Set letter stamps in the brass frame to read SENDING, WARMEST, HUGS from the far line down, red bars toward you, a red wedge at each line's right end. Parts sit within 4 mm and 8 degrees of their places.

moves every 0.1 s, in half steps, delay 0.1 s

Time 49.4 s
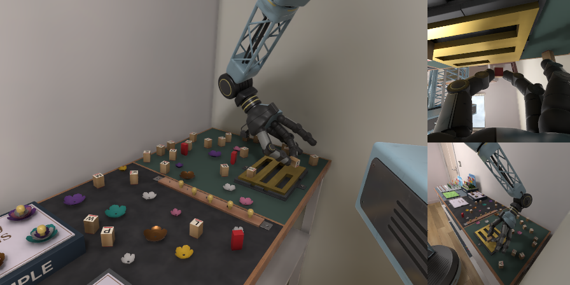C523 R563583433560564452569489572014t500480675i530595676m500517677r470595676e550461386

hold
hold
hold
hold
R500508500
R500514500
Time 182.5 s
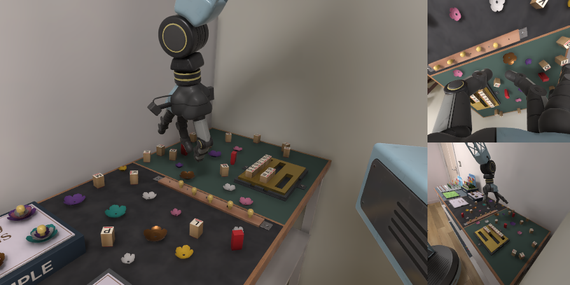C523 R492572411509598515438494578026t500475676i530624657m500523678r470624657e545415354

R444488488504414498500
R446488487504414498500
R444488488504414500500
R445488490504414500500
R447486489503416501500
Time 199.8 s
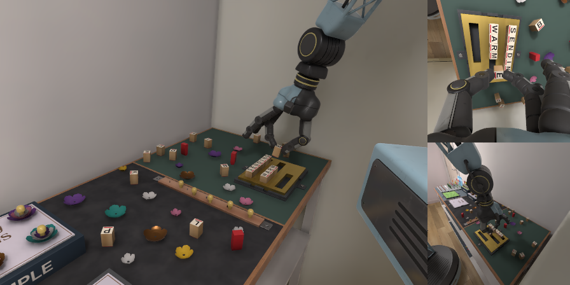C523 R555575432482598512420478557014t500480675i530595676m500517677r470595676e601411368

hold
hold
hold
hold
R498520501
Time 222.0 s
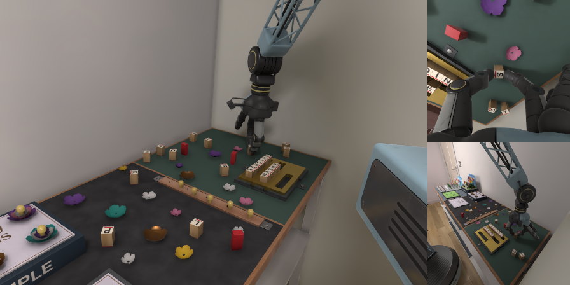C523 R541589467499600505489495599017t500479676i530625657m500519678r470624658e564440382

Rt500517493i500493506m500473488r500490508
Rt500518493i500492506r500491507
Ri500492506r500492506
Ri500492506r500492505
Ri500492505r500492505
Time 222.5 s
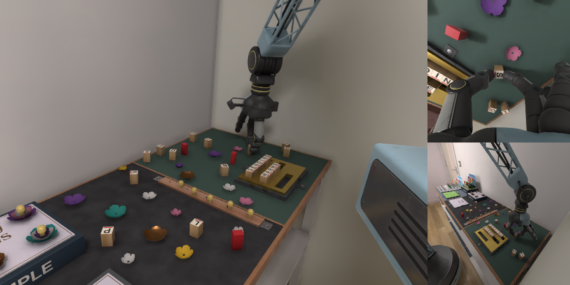C523 R541589467499600505489495599014t500480675i530614665m500517677r470614666e564440382

R500498500i500492505r500492505
R500484500i500492505r500492505
R503464496502498499500i500492505r500493504
R511448483504486500500
R521442462504472500500
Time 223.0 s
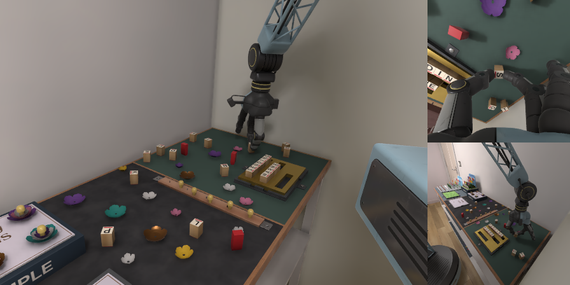C523 R541585467499600506489494599014t500480675i530603673m500517677r470602674e564438381

R538446435508450503500
R548458414512432505500r500498501
R552474413510430506500
R545486422508438507500
R541500431505444506500
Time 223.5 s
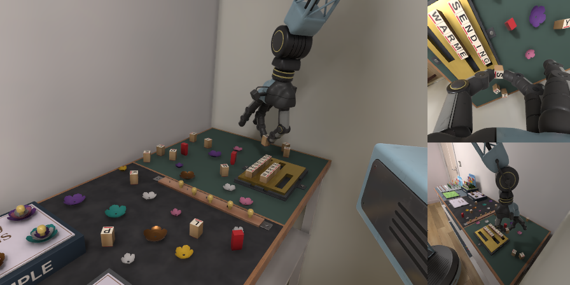C523 R551573450492599513445485582014t500480675i530599675m500517677r470599675e581417371

R538510435505448506500
R530520449504458507500
R515530472500476504500
R504530491499492503500
R499516498
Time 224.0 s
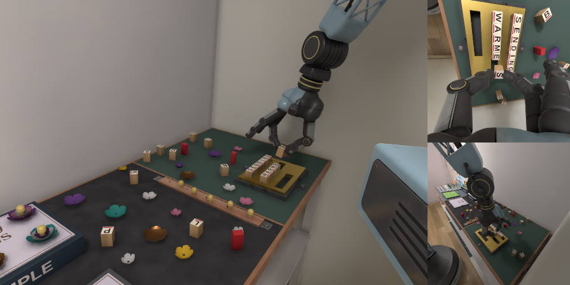C523 R559576435482598513418478553014t500480675i530599675m500517677r470598675e602413369

hold
R502500499
hold
hold
R500516500497500499500
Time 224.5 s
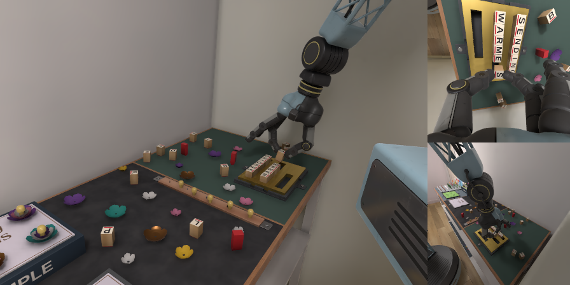C523 R559579435481597513418478552014t500480675i530599675m500517677r470598675e603415371

R500532500
R498532501497498499500
R500520500
R503510496500500500500
R504508498499500498500
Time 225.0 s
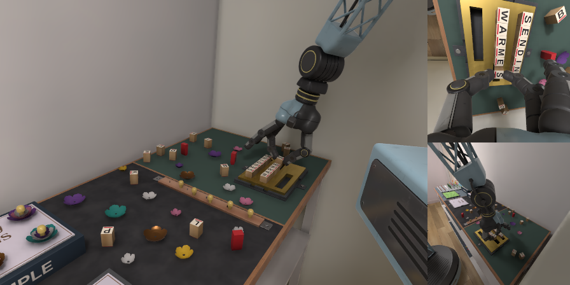C523 R559584435482598510417479552014t500480675i530599675m500517677r470598675e602419374

R498506501492500488500
R493506504487500480500
R490506503488500481500
R491502500494500488500
R496502497496500493500
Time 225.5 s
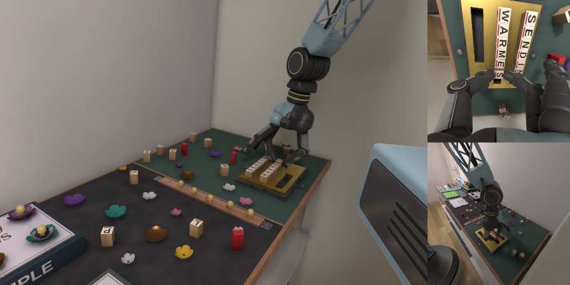C523 R558586435492600503416491553014t500481675i530599675m500518677r470598675e592421375

R496504497
hold
hold
hold
hold
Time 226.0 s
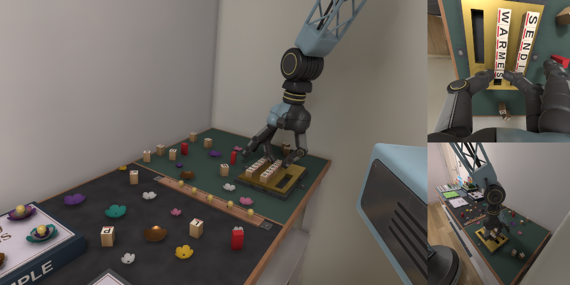C523 R558587435495600502416495553014t500481675i530599675m500518677r470598675e588422376

Rt500513495m500480492r500499500
Rt500504499m500493498
Rt500499500m500500501r500501500
Rm500501500r500501500
Rt500499499
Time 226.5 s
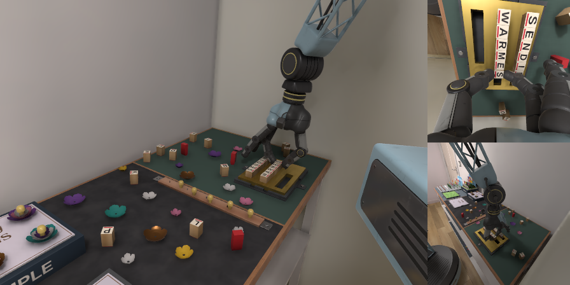C523 R557587435495600502416495553017t500479676i530599675m500519678r470598675e588422376

Rm500500499
Rt500497500m500502499
hold
hold
Rt500499500
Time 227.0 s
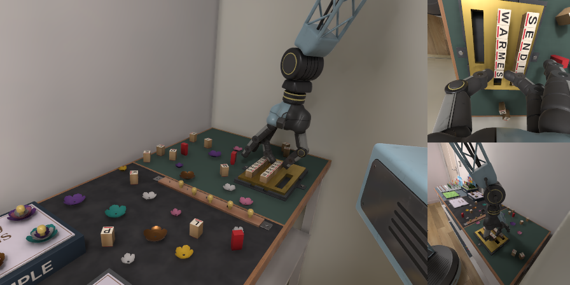C523 R557587435495600502416495553021t500477675i530599675m500521677r470598675e588422376

R500498500
R500484500
R501468502i500503498r500503498
R506454511504494498500t500499501i500514491m500501501r500514492
R510446528507484496500i500515490r500515491
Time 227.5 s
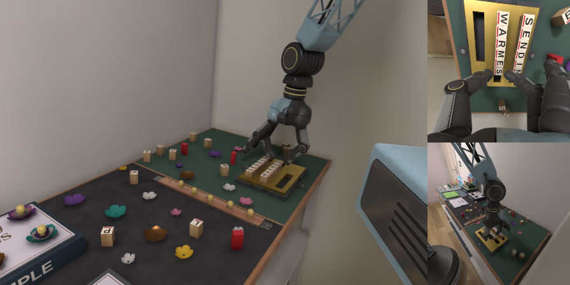C523 R558582435495600502415495553022t500476675i530600674m500522677r470599675e589419374

R520446555511468494500i500516489m500502501r500515490
R529450577515456494500t500499500i500514490
R536458592518448495500i500511492r500507495
R538462595521444496500
R538470600523442497500
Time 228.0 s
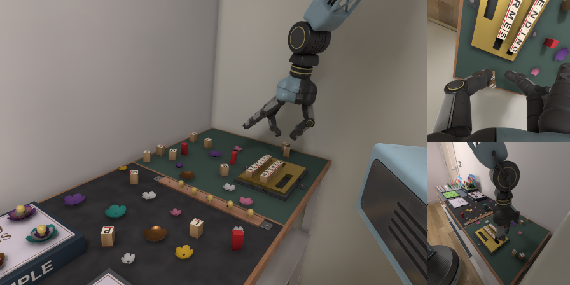C523 R565569454497599513402495518025t500475676i530623658m500523678r470615665e596416371

R540480599522444500500i500501499r500506495
R536510587520452503500i500502498r500507494
R530538570515464503500
R517556541510480502500
R503560514i500503497
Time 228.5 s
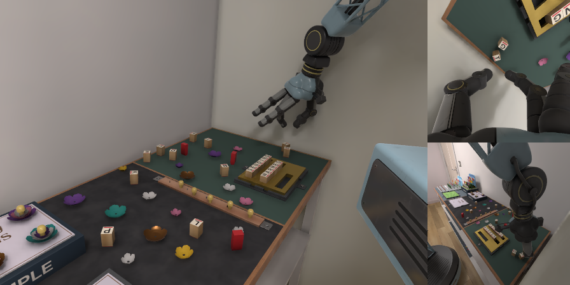C523 R574571477488596526404495474026t500474676i530622659m500523678r470624658e614426378

R499550498
R501536497
R499518498
hold
hold
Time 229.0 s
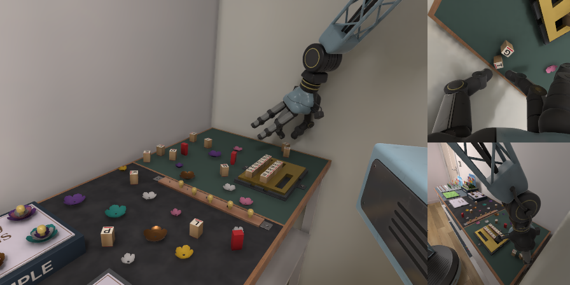C523 R574581477488595527404495473026t500474676i530622659m500523678r470624657e614433383

hold
R500520500t500498500m500502500
R500540500t500497500m500503500
R500542500
R500530500
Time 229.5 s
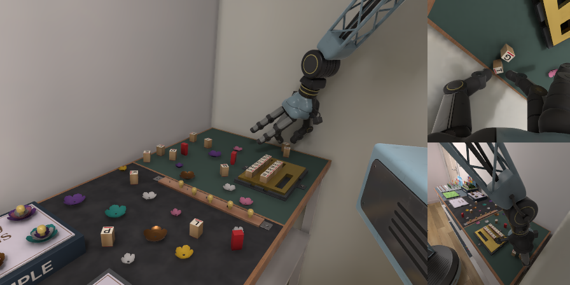C523 R574586477488596527404495473029t500473676i530622659m500525678r470624657e613436384

R499514498
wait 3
R500500500
hold
R498500501
hold
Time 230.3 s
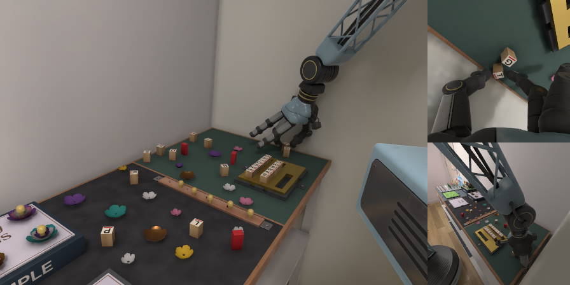C523 R574589477488595527404495473031t500472676i530622659m500526678r470624657e613438386

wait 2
Rt500502500i500502498m500498500
Rt500505500m500495500
hold
Rt500505500i500503497m500495500
Rt500505500m500495500
